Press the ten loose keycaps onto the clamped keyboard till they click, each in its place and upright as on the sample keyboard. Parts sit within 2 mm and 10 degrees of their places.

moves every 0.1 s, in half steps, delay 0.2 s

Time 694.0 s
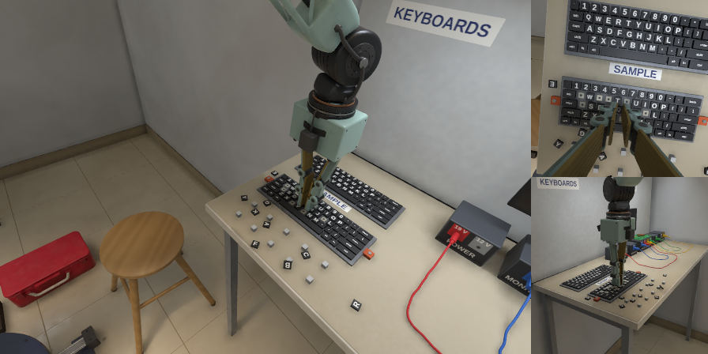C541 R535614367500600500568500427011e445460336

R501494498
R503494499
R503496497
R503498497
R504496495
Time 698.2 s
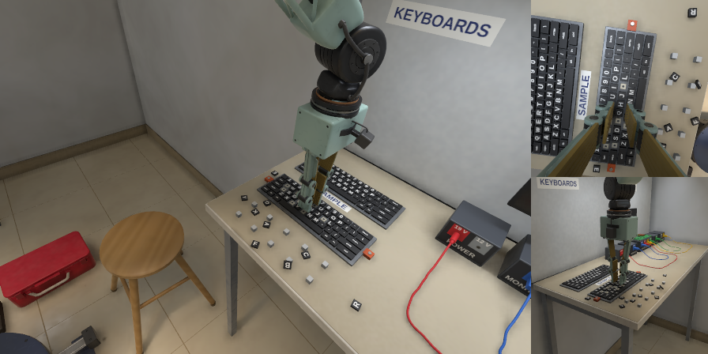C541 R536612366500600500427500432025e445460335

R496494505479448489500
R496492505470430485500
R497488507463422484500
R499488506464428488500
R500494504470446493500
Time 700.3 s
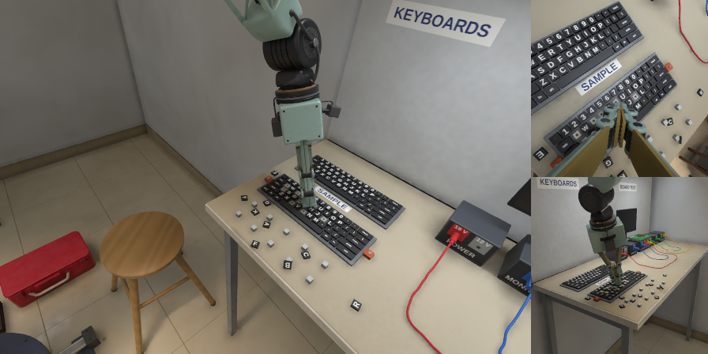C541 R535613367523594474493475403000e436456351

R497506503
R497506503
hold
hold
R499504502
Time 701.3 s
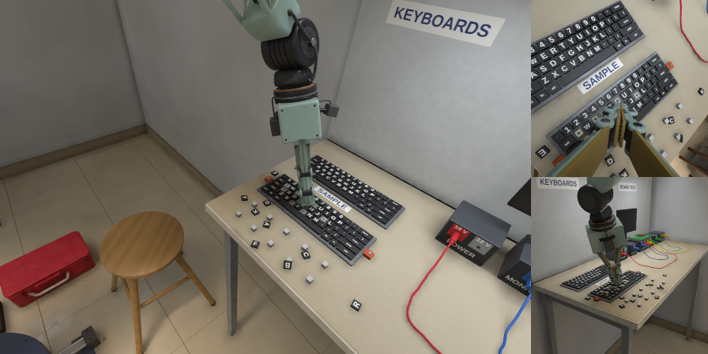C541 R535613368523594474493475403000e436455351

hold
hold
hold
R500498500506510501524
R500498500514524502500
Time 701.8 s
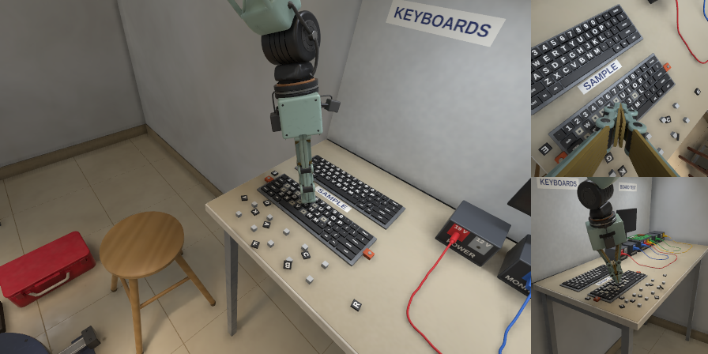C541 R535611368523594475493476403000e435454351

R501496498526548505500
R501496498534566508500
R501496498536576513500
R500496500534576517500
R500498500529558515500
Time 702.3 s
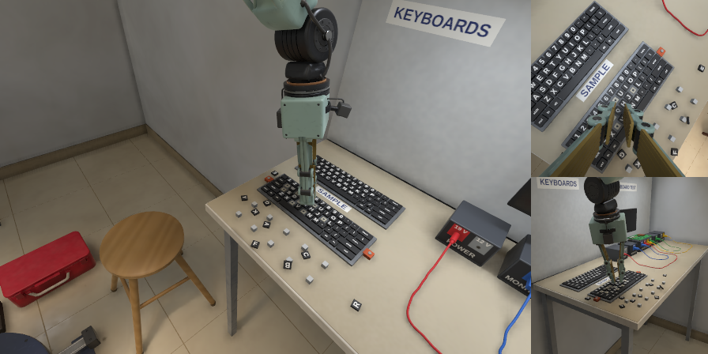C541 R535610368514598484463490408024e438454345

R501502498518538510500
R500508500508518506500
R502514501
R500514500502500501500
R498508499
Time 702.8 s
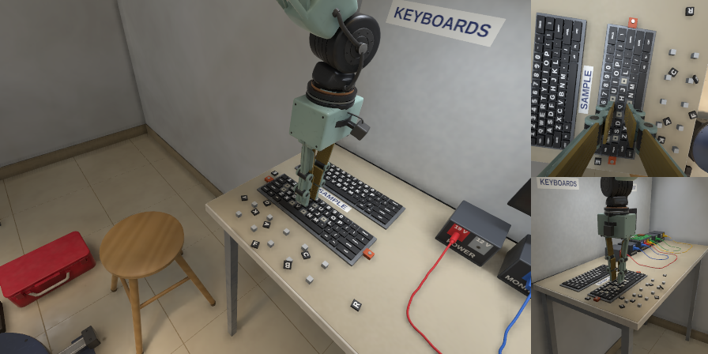C541 R535610368500600499427500432024e443458337

R500506500
hold
hold
hold
R501504498
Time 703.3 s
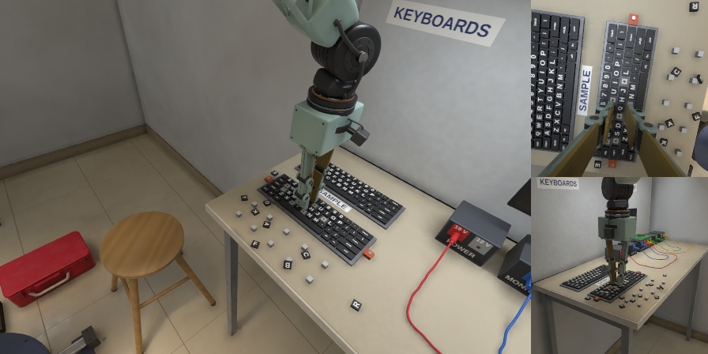C541 R535612368500600500427500432024e444459336

R502506496
R501506498
R500504500
R503502503
R505500504
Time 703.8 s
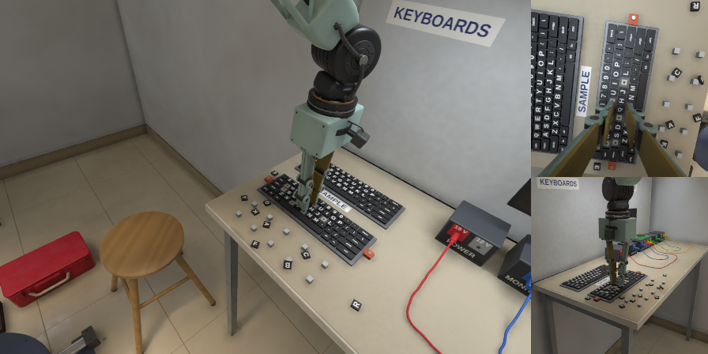C541 R535613368500600500427500432024e444460336

R505500504
R503500503
hold
R502498501
R501496498
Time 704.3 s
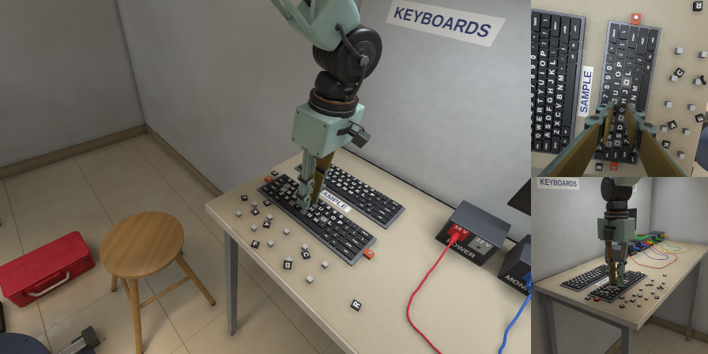C541 R536613369500600500427500432024e445461337

R497492497500500500493
hold
hold
hold
hold
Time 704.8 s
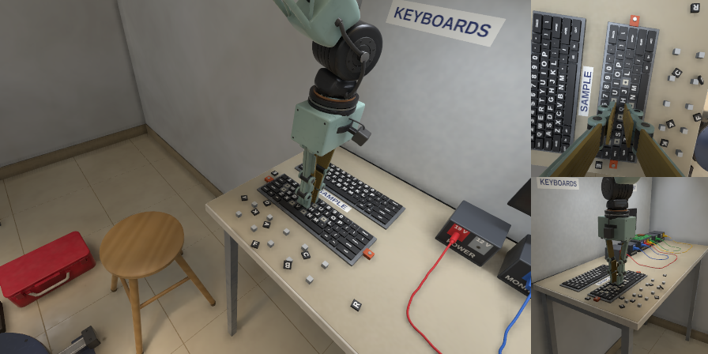C541 R535612368500600500427500432017e444460336

R497500497
R493500495
R495504496
R498506499
R500510500
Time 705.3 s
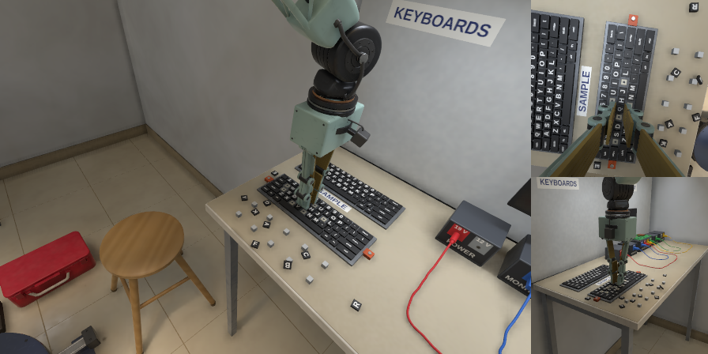C541 R535612368500600500427500432017e444459336

R500506500
R500504500
R500504500500500500494
hold
hold
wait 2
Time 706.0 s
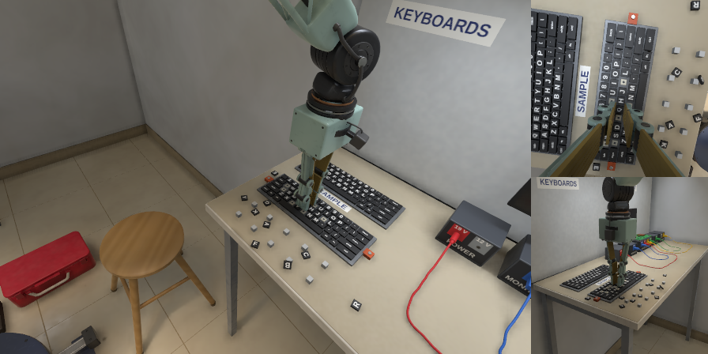C541 R535614368500600500427500432012e444460336

R502502501
R501500503
hold
R502498501500500500503
R502498501
R502496501
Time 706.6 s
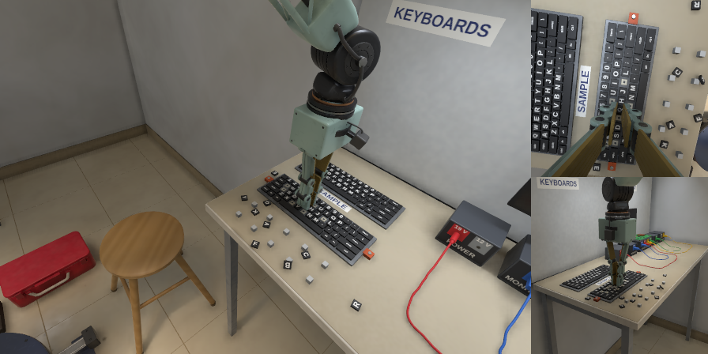C541 R535614368500600500427500432011e444460336

R501496503
R502494501
R504494502
R503496503
R505498504
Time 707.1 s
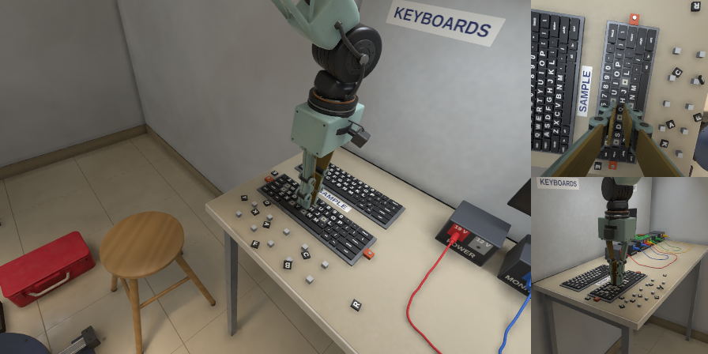C541 R535613368500600500427500432014e444460336

R505498504
R507496505
R504496506
R505498504
R505498504
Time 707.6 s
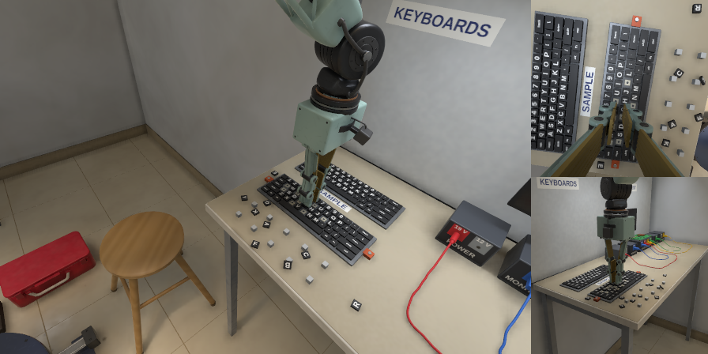C541 R536612369500600500427500432014e445461337

R505500502
R504498502
R500492500
R498486499
hold
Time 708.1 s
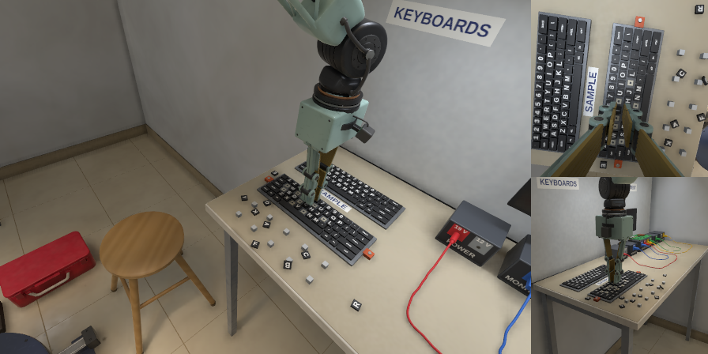C541 R537611370500600500427500432014e445462337

hold
R500502500
hold
R500498500500498500511
R500500500500488500500
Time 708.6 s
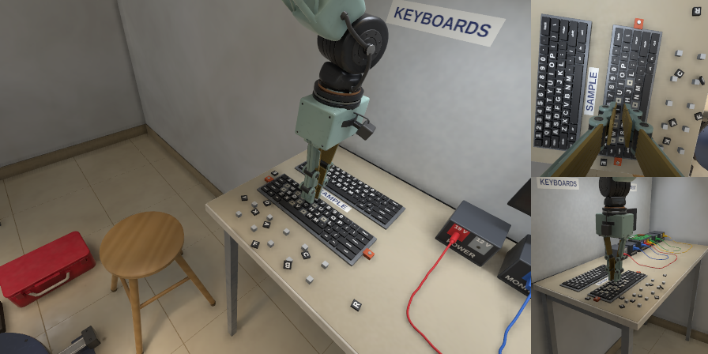C541 R537610370500600500427500432014e444460337

R500498500500474500500
R498498499500450500500
R499496497500430500500
R499498497500418500500
R497498497500416500500
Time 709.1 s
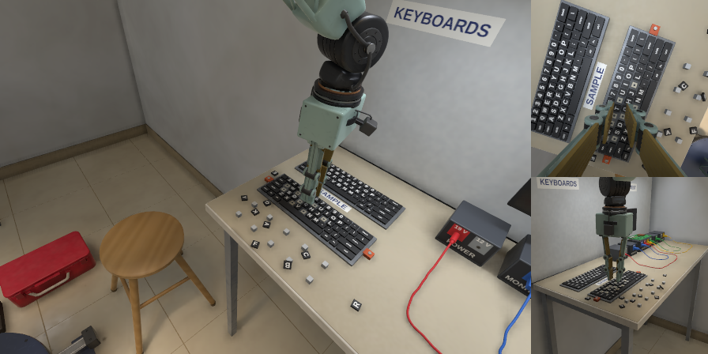C541 R537609370500600500447500415025e444460337

R496498498500416500500
R496496498500416500500
R498498499500416500500
R499496497500418500500
R499496497500424500500
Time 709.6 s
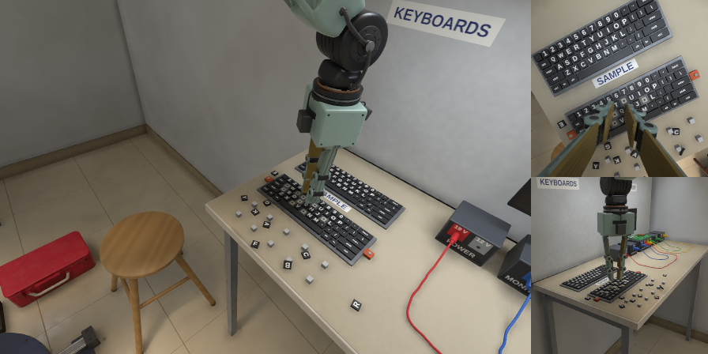C541 R536608369500600500522500402025e444459337

R498498499500444500500
R498502499500464500500
R500512500500484500500
R500520500
R500522500
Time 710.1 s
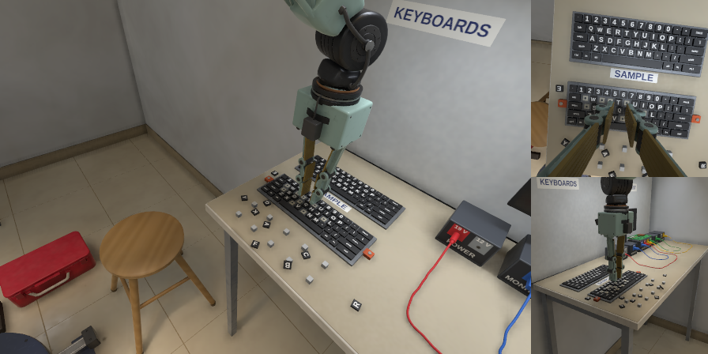C541 R536608369500600500568500426025e443458336

R500516500
R500508500
hold
hold
hold
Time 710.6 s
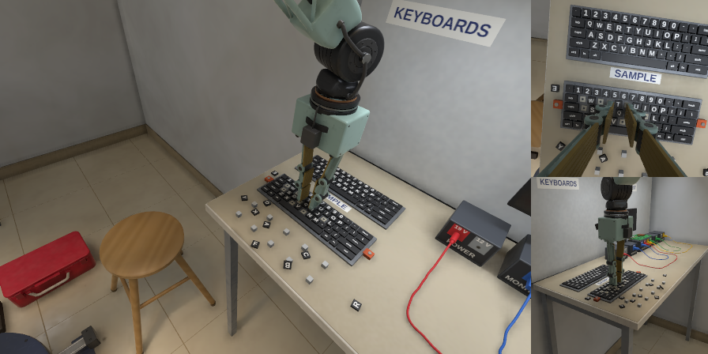C541 R536612369500600500568500426025e445461337

R500494500495510496475
R499486497492524492500
R498486499489538486500
R498492495488546484500
R499494497486550481500
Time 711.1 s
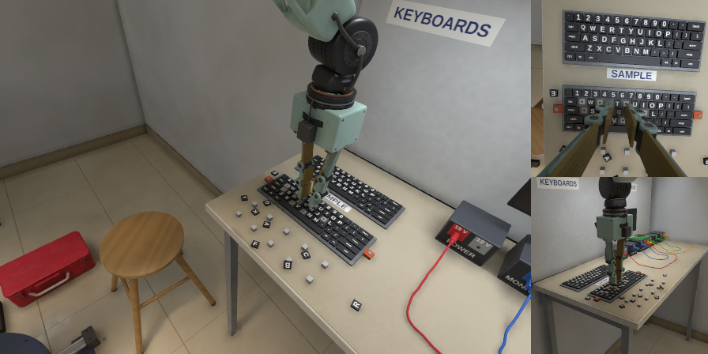C541 R536610369505600496555494417015e442457339

R499494497487550479500
R497498497488548477500
R499500497489548475500
R498500499490542478500
R500502500493532482500
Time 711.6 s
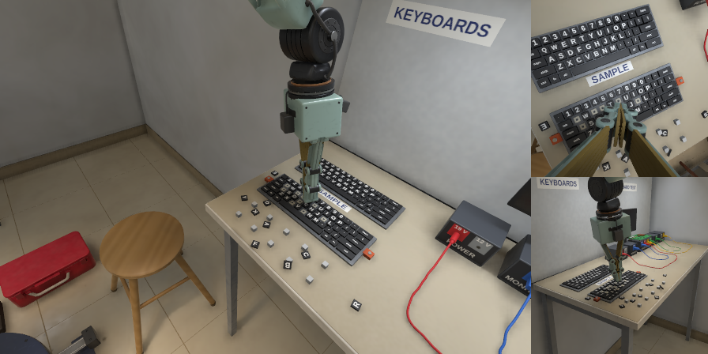C541 R536609368517597483516481403000e438453344

R499508497494520489500
R499514497
R500514500
R500508500
hold
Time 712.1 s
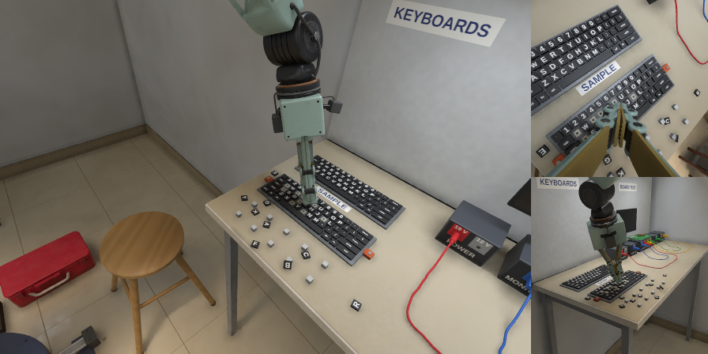C541 R535611367523594475493476403000e436454350

hold
R501506498
R501508498
R501510498
R500506500
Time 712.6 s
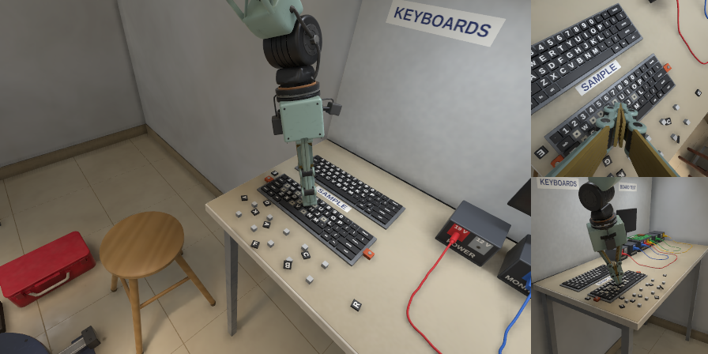C541 R536612367523594475493476403000e436455350

R499506502
R499506502
R497508501
R497508503
hold
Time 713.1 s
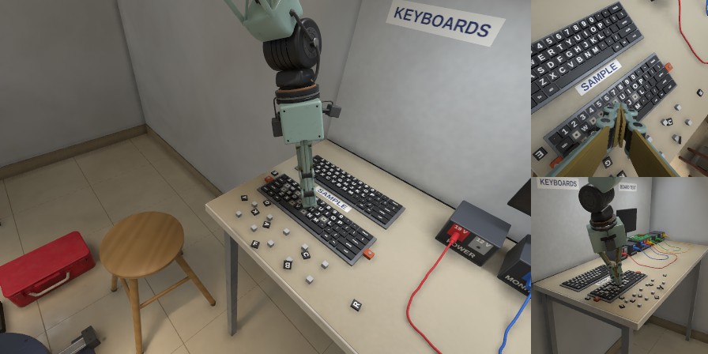C541 R535613367523594475493475403000e436456351

R496506505
hold
R497506503
hold
hold
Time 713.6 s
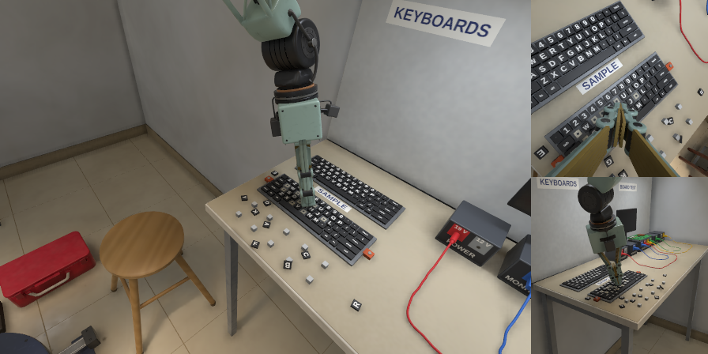C541 R535613368523594474493475403000e436456351

R499502502
R499498502
R499490502
R499482502
R500484500
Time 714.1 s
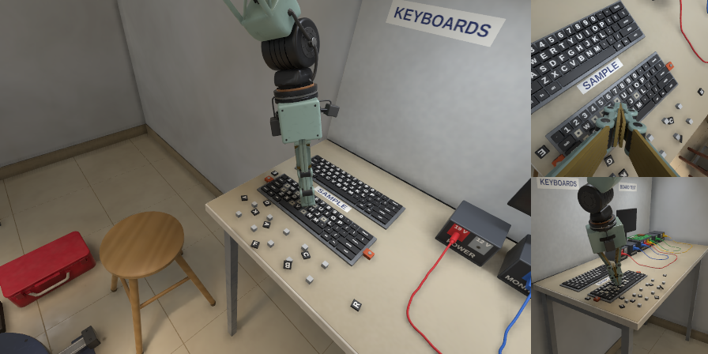C541 R535613368523594475493475403000e436455351

hold
R500500500
hold
hold
hold
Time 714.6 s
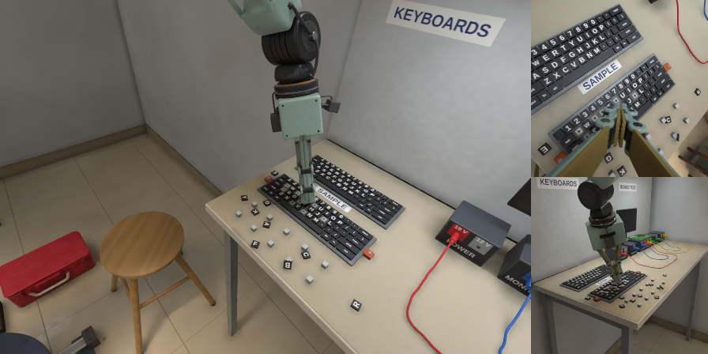C541 R535611368523594475493476403000e435454351

R500500500506512501524
R500498500514526502500
R499496497526546505500
R498496495534566508500
R498496495536576513500
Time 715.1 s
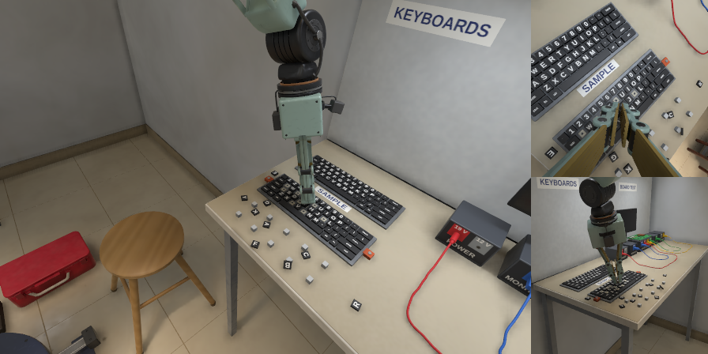C541 R534610368519596478481482404012e436454350

R499496497534576517500
R498498499527558514500
R498500499518538510500
R497508501510518507500
R501514498
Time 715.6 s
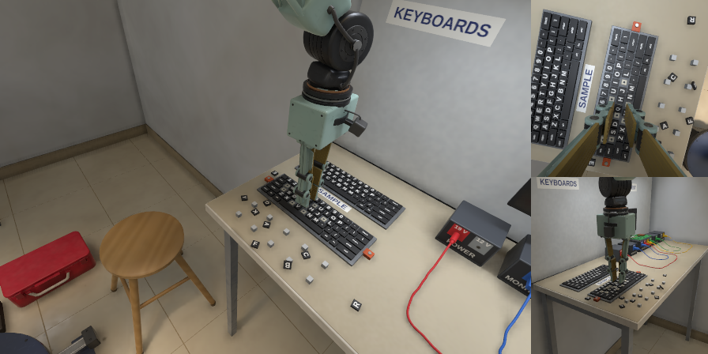C541 R534609368502600497430499429024e442456338

R501514498
R500508500
hold
R500502500
hold
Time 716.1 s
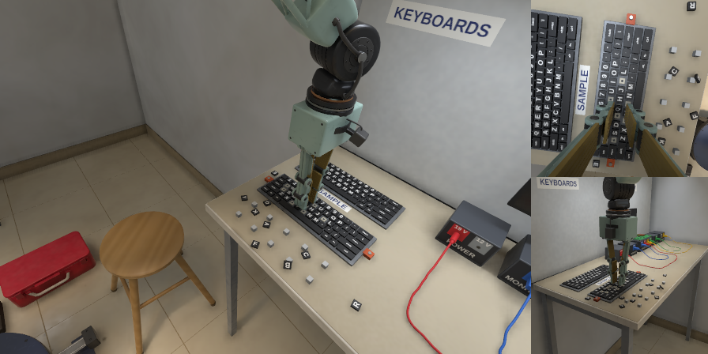C541 R534612367500600500426500432024e444458336

hold
R501504503
R500508504
hold
R498504499
R497500497
R493502495
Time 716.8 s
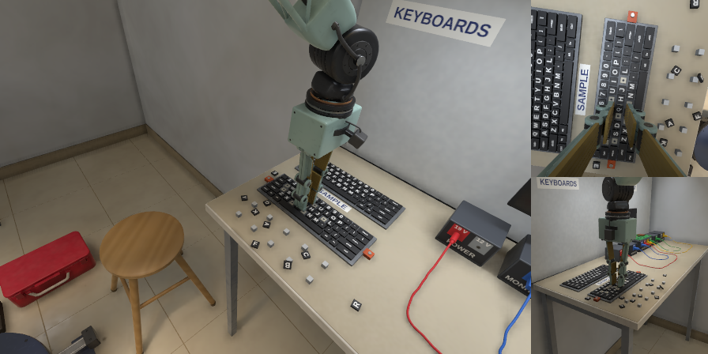C541 R534613368500600500427500432024e444459336

R493500495
R495500496
hold
hold
R500498500
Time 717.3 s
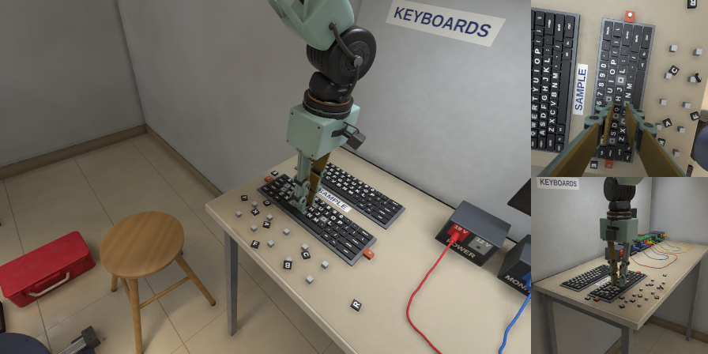C541 R533613367500600500427500432024e444458336

R503494503500500500493
hold
hold
hold
hold
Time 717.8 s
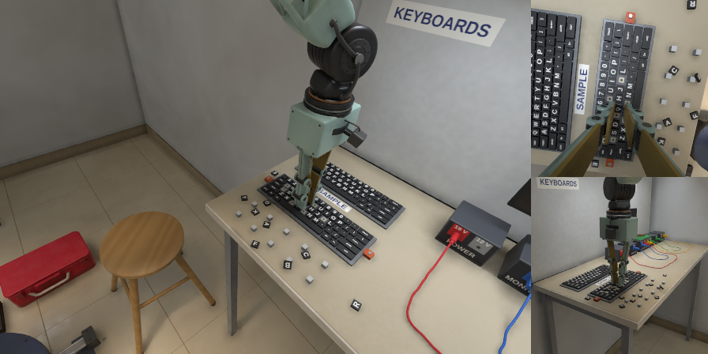C541 R533612367500600500427500432017e443458336

R504500502
R505500504
R505504504
R501506503
R500508500
R500508500
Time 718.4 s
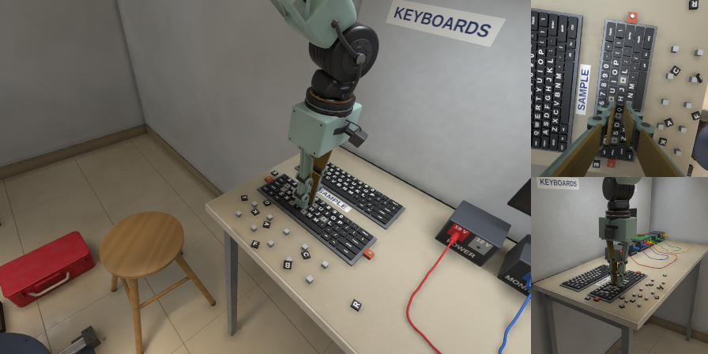C541 R534613368500600500427500432017e444459336

hold
R500504500500500500496
hold
R500506500500500500494
hold
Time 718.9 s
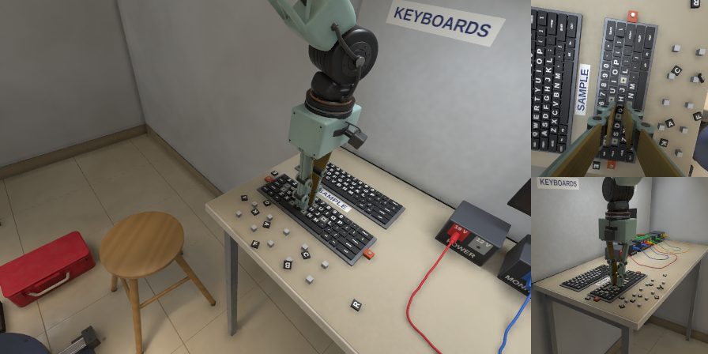C541 R534613368500600500427500432017e444459336

hold
R500504500
R499502497
hold
hold
